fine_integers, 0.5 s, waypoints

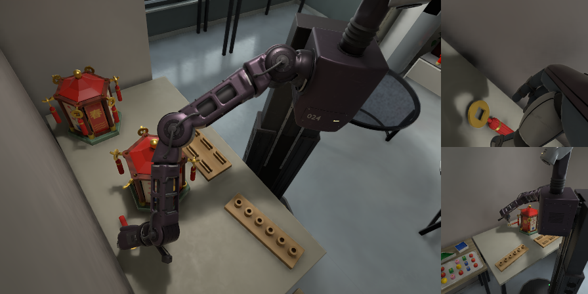R 423 -497 68, -40 -18 -90, 44 -90 -2, 32, tips 13 8 105, 13 70 106, 5 37 62, -8 34 55, -18 33 50. Base. Camera 668 -293 910, -62 2 -78, -12 99 12
42259,-49705,6836,29048,6730,-6720,3249,1258,817,10479,1267,6968,10557,521,3684,6229,-803,3405,5522,-1812,3330,4965,0,0,0

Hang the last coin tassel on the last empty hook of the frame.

42187,-50398,1320,28719,6439,-7223,3276,1300,761,10477,1270,6985,10557,522,3684,6239,-884,3454,5501,-1784,3330,4887,-11,-16,-3
